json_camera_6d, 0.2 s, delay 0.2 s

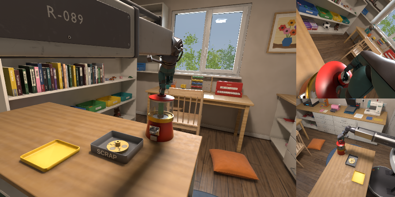R 69 -41 750, -3 97 23, -3 -23 97, 21, tips 15 20 122, 15 76 123, 6 36 85, -9 31 78, -18 32 69. Base. Camera 380, 4 -97 -24
{"arm": {"position": [0.069, -0.041, 0.750], "rotation": [-0.999, -0.022, -0.040, -0.033, -0.233, 0.972], "gripper": 0.021, "thumb": [0.015, 0.020, 0.122], "index": [0.015, 0.076, 0.123], "middle": [0.006, 0.036, 0.085], "ring": [-0.009, 0.031, 0.078], "little": [-0.018, 0.032, 0.069]}, "base": [0.000, 0.000, 0.000]}

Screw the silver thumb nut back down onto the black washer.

{"arm": {"position": [0.071, -0.042, 0.752], "rotation": [-0.639, 0.164, -0.752, -0.769, -0.180, 0.614], "gripper": 0.010, "thumb": [0.015, 0.027, 0.122], "index": [0.015, 0.066, 0.122], "middle": [0.006, 0.037, 0.087], "ring": [-0.009, 0.032, 0.078], "little": [-0.018, 0.032, 0.070]}, "base": [0.000, 0.000, 0.000]}
